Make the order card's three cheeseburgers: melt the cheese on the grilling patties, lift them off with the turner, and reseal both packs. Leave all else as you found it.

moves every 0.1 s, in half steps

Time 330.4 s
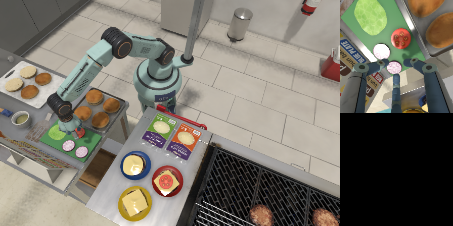C557 R395753378495600498600505502038t500473647i523513647m477513647e455656437

R400502541501516497500
R399504542501518497500
R400504541502516496500
R407502537502514496500
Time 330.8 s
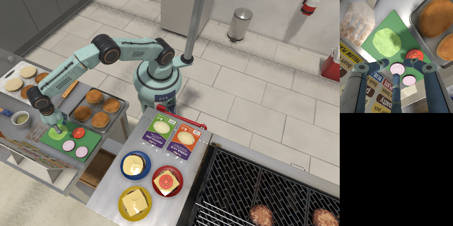C557 R371754388499600500599501489038t500473647i523513647m477513647e441668439

R428502528501512497500
R454502518499508498500
R478500510500504500500
R491500504
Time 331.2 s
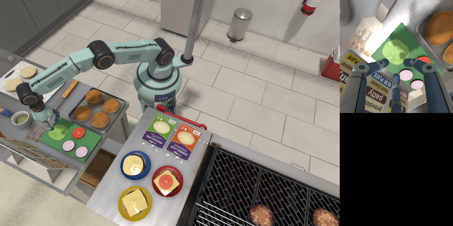C557 R362754392500600500599500484038t500473647i523513647m477513647e433677441

hold
hold
hold
hold
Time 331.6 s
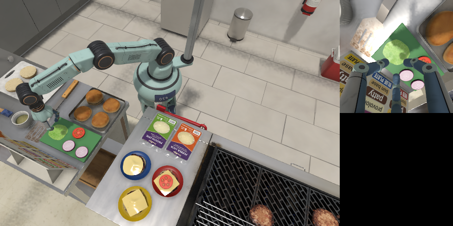C557 R362754392500600500599500484038t500473647i523513647m477513647e433678441

R500532500
R500566500
R500584500
R500582500
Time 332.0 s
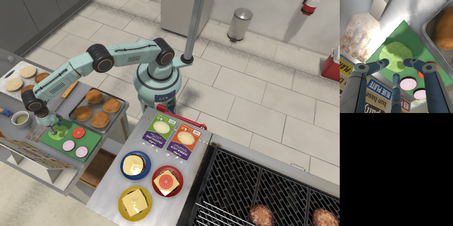C557 R362768392500600500599500484038t500473647i523513647m477513647e432682440

R500566500
R500544500
R500522500
hold
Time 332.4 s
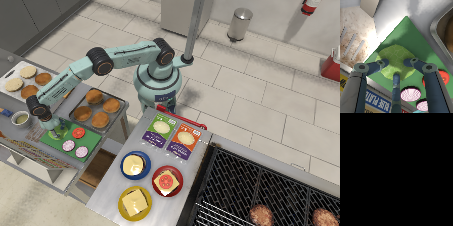C557 R362776392500600500599500484038t500473647i523513646m477513646e430686439

R500506500
hold
Rt500505500i496498500m504498500
hold
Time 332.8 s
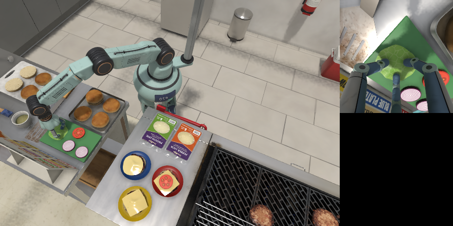C557 R362776392500600500599500484035t500474647i522513647m478513646e431686439

Rt500506500
Rt500506500i496498500m504498500
R500504500t500506500i496498500m504498500
Rt500506499i496497500m504498500
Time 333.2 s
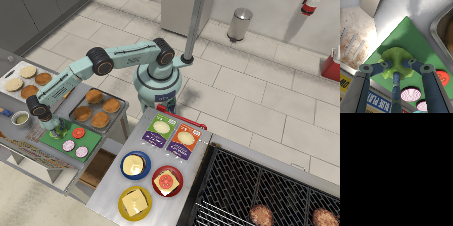C557 R362776392500600500599500484025t500481647i519511647m482511646e431686439

Rt500506500i496497500m504498500
Rt500506500i496497500m504497500
Rt500505500i496498500m504498500
Rt500506500i495497500m504497500
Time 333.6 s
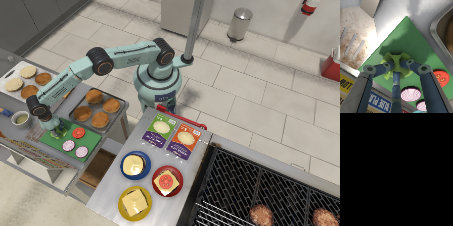C557 R362776392500600500599500484017t500486647i516509647m485509647e431686439

Rt500506500i495497500m504497500
Rt500506500i495497500m504497500
Rt500507499i494497499m505497500
Rt500503499i499499499m505497500
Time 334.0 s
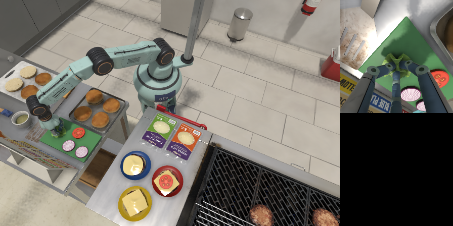C557 R362775392500600500599500484008t500491648i512508648m489506647e431686439

Rt500502499m506497500
Rt500503499i497498499m503498499
Rt500507497i492495497m506496496
Rt500511495i488493494m510494494
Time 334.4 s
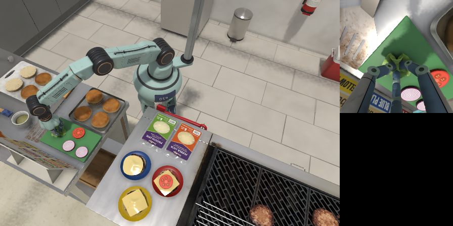C557 R362775392500600500599500484006t500491648i511507647m491506647e431686439

Rt500512494i486492492m512493492
hold
hold
Ri489493494
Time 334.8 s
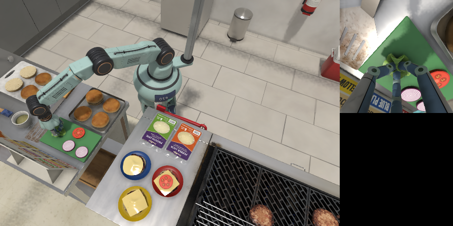C557 R362776392500600500599500484004t500492647i510506646m491506647e431686439

R500504500
hold
hold
R500502500
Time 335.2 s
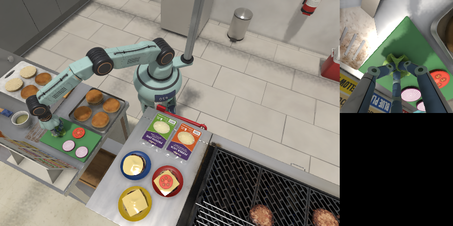C557 R362776392500600500599500484004t500492647i510506646m491506647e431686439

hold
hold
hold
hold
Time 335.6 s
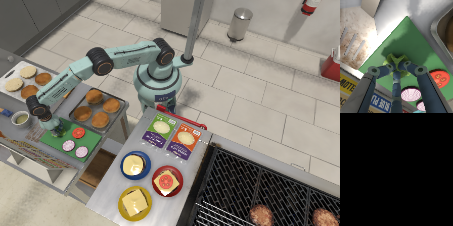C557 R362776392500600500599500484004t500492647i510506646m491506647e430686439

R500498500
R501486502
R500470500
R500454500
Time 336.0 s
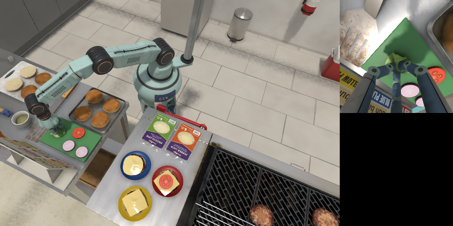C557 R362771392500600500599500484004t500493647i510506646m491506647e431684439

R505440497
R518422488
R539420475
R559434459
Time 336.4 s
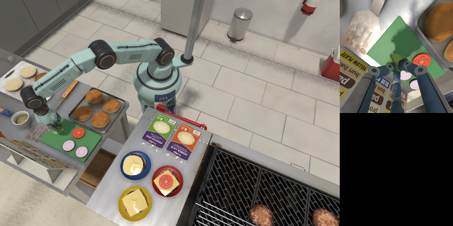C557 R366757389500600500599500484004t500493647i510506646m491506647e435676439

R569454453
R563466457
R544478469
R522490486
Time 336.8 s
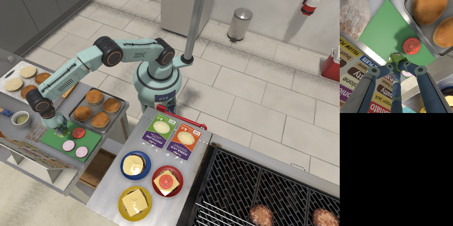C557 R379749380500600500599500484004t500493647i510506646m491506647e443668436

hold
hold
R532500484
R567498471500498500500
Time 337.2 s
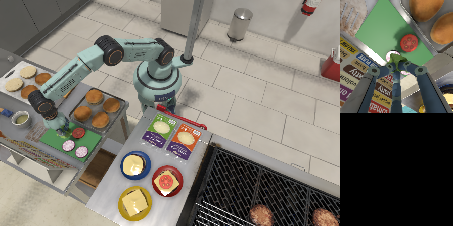C557 R384749378500600500599500484004t500493647i510506646m491506647e446666435

R589496461500496500500
R599496457500496500500
R600498456500496500500
R600498456500496500500
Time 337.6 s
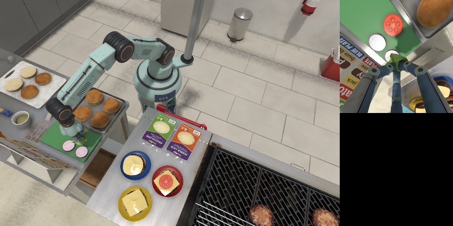C557 R405748369499600500599501487004t500493647i510506646m491506647e457658433

R602498455499496498500
R602496455499496498500
R601496458500496500500
R600496456500496500500
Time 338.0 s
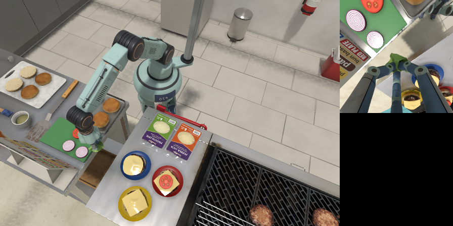C557 R427747360499600500599501490004t500493647i509506646m491506647e469653430

R602498455499496498500
R600498456499496498500
R600496456499496498500
R600498456500496500500
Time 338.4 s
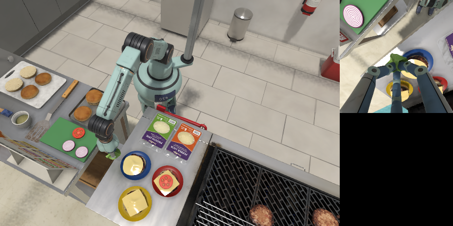C557 R450747350500600500600500492004t500493647i509506646m491506647e479652427

R600498456502496499500
R602498455501496497500
R600498456499496498500
R602496455
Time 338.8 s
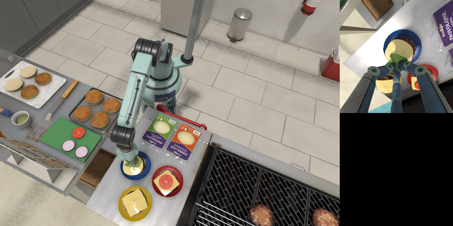C557 R472746341500600500600500495004t500493647i509506646m491506647e488654422

R600496456500496500500
R599498457
R600498456499496498500
R600498456499496498500
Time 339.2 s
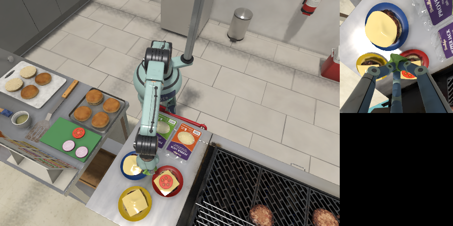C557 R491746333500600500600500498004t500493647i509506646m491506647e498660417

R600502456499496498500
R593514459499496498500
R570546469
R540574481500498500500
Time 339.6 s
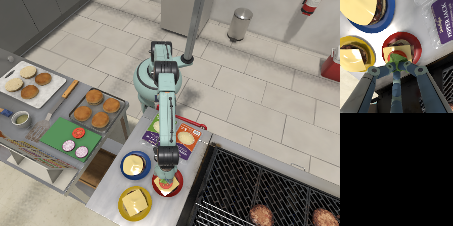C557 R512752324500600500600500500004t500493647i509506646m491506647e507670410

R518572491
R503556498t500510495
R500530500t500503497i495497496m505496496
Rt500490499i506503499m493503499
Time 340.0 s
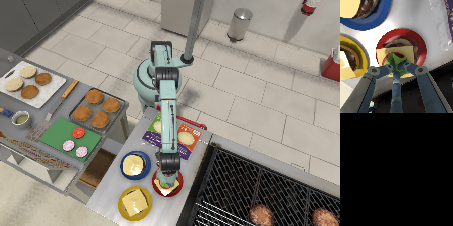C557 R513762323500600500600500501004t500492647i509506646m491506646e508676407

Rt500481500i514507500m486507500
Rt500480500i515508501m484509501
Rt500485500i513507501m488507501
Rt500495500i506503501m495503501
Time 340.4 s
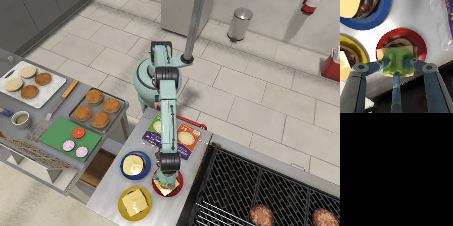C557 R513762323500600500600500501040t500471646i524514646m476514647e508676407

Ri502501500m499501500
hold
Rt500501500
hold
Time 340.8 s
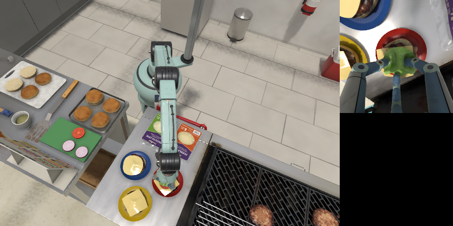C557 R513762323500600500600500501041t500472647i525514646m476514647e508676407

Ri499500500
hold
R498494501t500494500i505503500m494503500
R498464501t500491500i508504500m492504500
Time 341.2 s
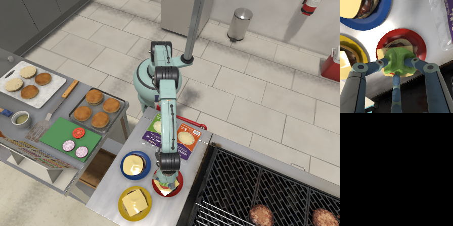C557 R513761324500600500600500501045t500469647i526515646m474516647e508676407

R492436503
R464438514499504498500
R431458526499508498500
R409480533501510497500
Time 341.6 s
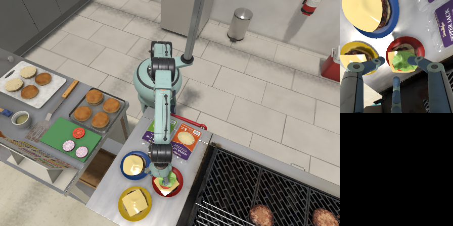C557 R505750326501600499600499498058t500463647i532518646m468518647e504667412

R400498534499512496500
R399506535499512496500
R399506535501510497500
R401506535501510497500
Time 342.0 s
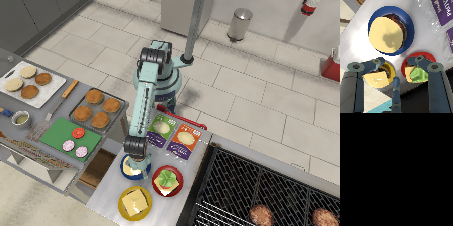C557 R481750334504600499599496489058t500463647i532518646m468518647e493661416

R400506534501512497500
R399508535499512498500
R401508535498512497500
R400506537499512496500
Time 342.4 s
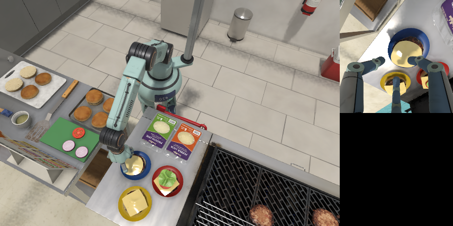C557 R462752341506600498598493481058t500463647i532518646m468518647e483658420

R400506534501510497500
R400508534501510497500
R400506534499510498500
R400506534499512498500
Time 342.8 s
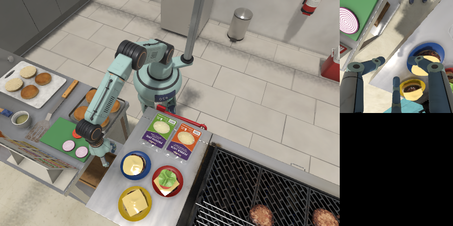C557 R437753349509600496596490472058t500463647i532518646m468518647e471660423

R403506534501512497500
R401508535501510497500
R399508535499510498500
R400506534498512497500
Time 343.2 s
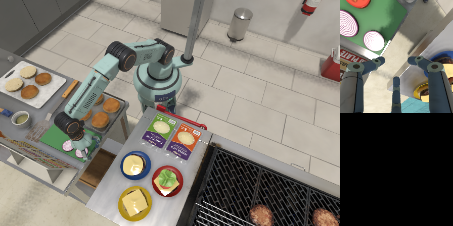C557 R416755356511599495593488465058t500463647i532518646m468518647e460664426

R405506533499512496500
R425506527501508497500
R450504518500506500500
R475502509
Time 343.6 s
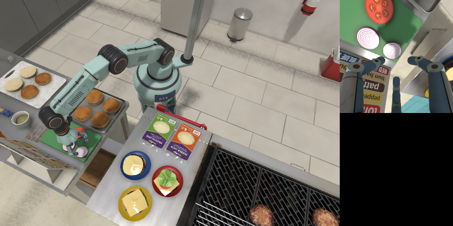C557 R401756361513599494590486459058t500463647i532518646m468518647e450671428

R492500503
hold
R500500500
hold
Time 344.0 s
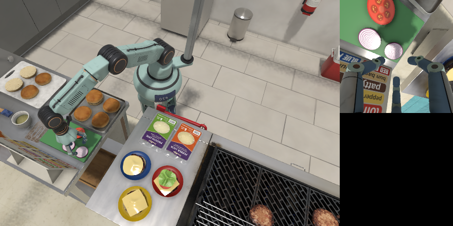C557 R401756361513599494590486459058t500463647i532518646m468518647e449672428

hold
R508526497503500505500
R518552495506500513500
R524566494508502516500
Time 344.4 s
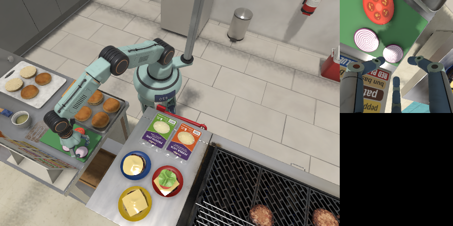C557 R403763361507600497591493459058t500463647i532518646m468518647e451672426

R523562495506502517500
R514550496504500514500
R506536498504500509500
R502528499504500507500
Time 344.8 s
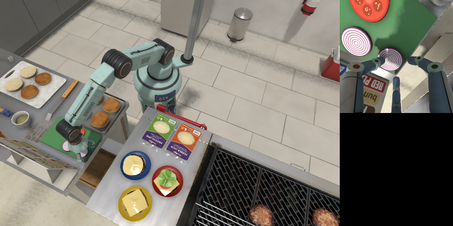C557 R405773361498600501591502458058t500463647i532518646m468518647e455673423

R502526499504500507500
R502516499
hold
hold
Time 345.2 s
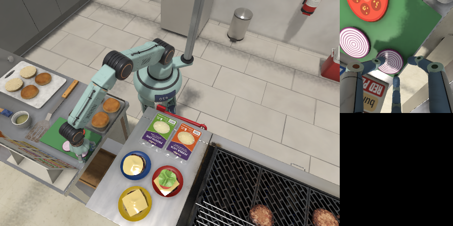C557 R405775361495600502591506458058t500463646i532518646m468518647e455674422

hold
R515504493
R531504485
R538504482
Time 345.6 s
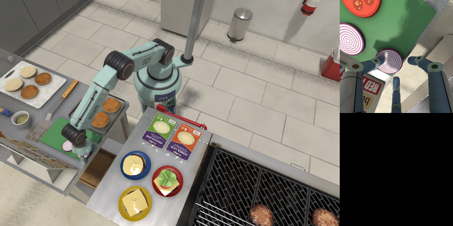C557 R409775359494600503591506458059t500462647i532518646m468518647e457674421

R537506483500500500500
R529510486505500511500t500502500
R522512490511500521500
R518516491514500529500t500503500
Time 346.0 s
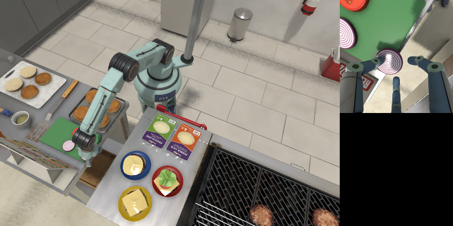C557 R415776356483598508589519459059t500462647i532518646m468518647e463673418

R516518492515500531500
R513518494515500531500
R507516496516500532500t500502500i499500500m501499500
R502514499513500532500t500505499i495497499m506497499
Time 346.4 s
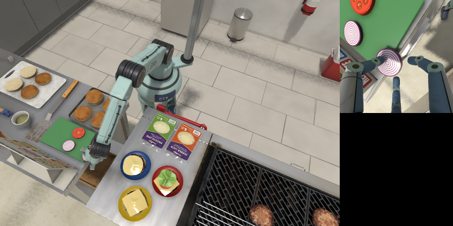C557 R416779356460590519582544463059t500461647i532518646m468518647e470677413

R497512499512500526500t500501500i496498500m504498500
R497508502510500522500t500504499i497498499m504498499
R496506501508500519500t500505500i497498501m502499500
R494504502507500515500
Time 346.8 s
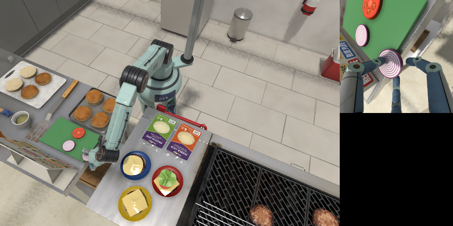C557 R415780356446581524573559466050t500464646i528516646m473516646e474681409

R494502502506500513500t500504500i497498500m503498500
R495502503505500511500t500505500i497498500
R497500502504500509500t500505500i495498500m504498500
R495498503504502507500t500505500i496498500m503498500
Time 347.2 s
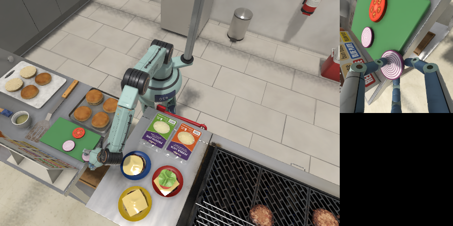C557 R414780357440575527568566468041t500469647i524514647m476514646e476684408

Rt500505500
R496500501501500502500t500501500m500499500
Rt500504499i495497498m505497499
Rt500503500i500499500m501500500
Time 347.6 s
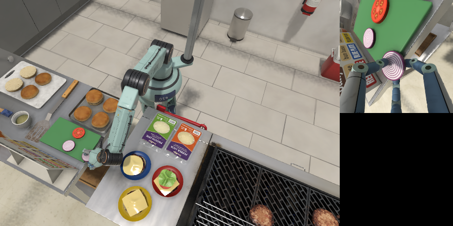C557 R413780357439574528567567469035t500472647i520512646m479512646e476685407

Rt500504499i496498499m503498499
Rt500504500i500500501m501500501
R498500501t500503499i498499500m502499500
R498496501t500506498i494497498m506497498
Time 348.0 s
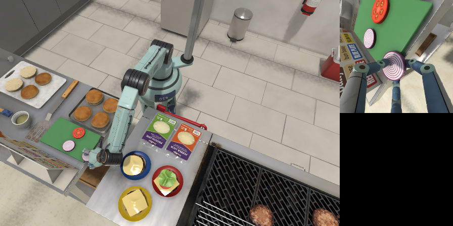C557 R413779357439574528567567469031t500473647i519511646m481511646e476684408

R497494502t500502500i499499500m501500500
R497492502t500504499i496497499m504498499
R495492503501500502500t500507498i493496497m507496497
R495490503502500503500t500509497i490494496m510494496
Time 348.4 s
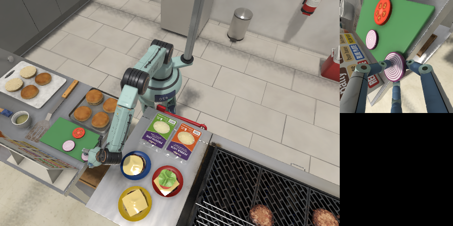C557 R412778358439574529567568469019t500479645i513508644m486508644e475683408

R496488501503500508500
R497484499505500511500t500506498i494496497m506496497
R498474501i496497498m504497498
R503460501t500505499
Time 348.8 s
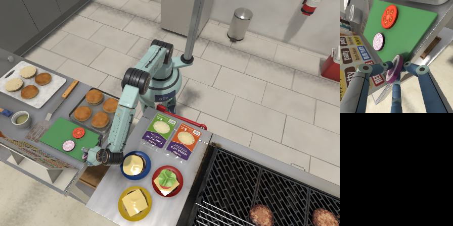C557 R411773358435570530563572471007t500483644i507505642m493505642e476683408

R509438496i497498499
R518424491t500505498m502498499
R522422490t500505498i497497499m503497499
R519436492t500506498
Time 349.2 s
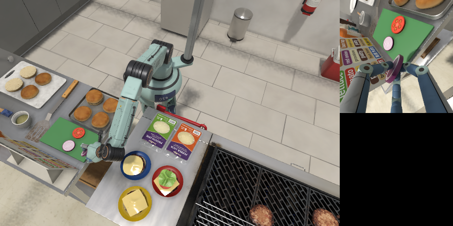C557 R415757356435570530563572471006t500484645i506505642m493505642e479674411

R509462496
Ri497497499m503497499
Rm504497499
Rt500507497
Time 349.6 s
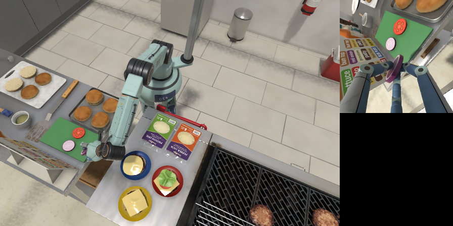C557 R416754356435570530563572471005t500484645i506505643m494505643e480672412

Ri496496498
R502500499
R519498497501490502500
R541494493500476500500i497497498
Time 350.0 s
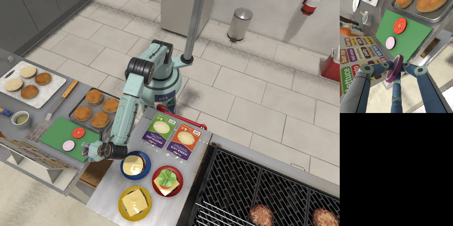C557 R418754355433569527564572475005t500484645i506505643m494505643e481671412

R558490491500468500500t500506498i498497499m502497499
R564490492500466500500t500505498i499498499m501498499
R566492491500464500500m501498500
R566492491501462497500t500504499i500499500m499499500
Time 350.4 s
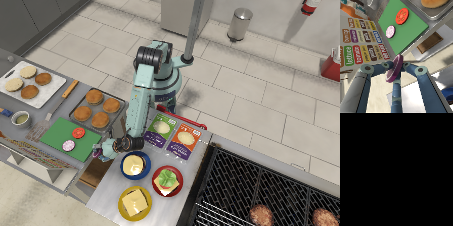C557 R432752353428569508569572492006t500484646i507505644m494505644e490660417

R563492490501462497500t500503500i501499501m498499501
R563490490500464500500t500502500i502500501m498500501
R566490491500464500500m498500501
R566490491501462497500i502499501
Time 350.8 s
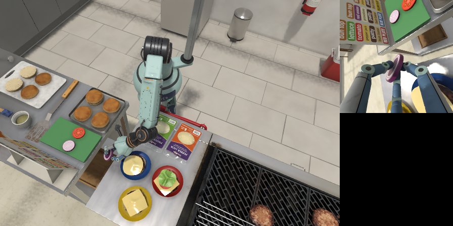C557 R446750350429570488569572512008t500484647i508506645m492506645e497652423

R563490490501462497500t500501499i502499501m498500501
R564490489500462500500
R563492490500464500500t500501500i501500501
R563492490501464497500m498499501
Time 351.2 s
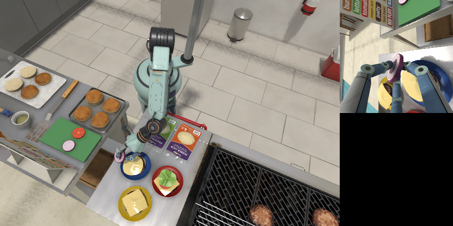C557 R460748347436570469563571531010t500484647i509506646m491507645e502645430

R561494491501464497500
R557500492500464500500i501499500
R544520491500472500500
R531540492499482498500
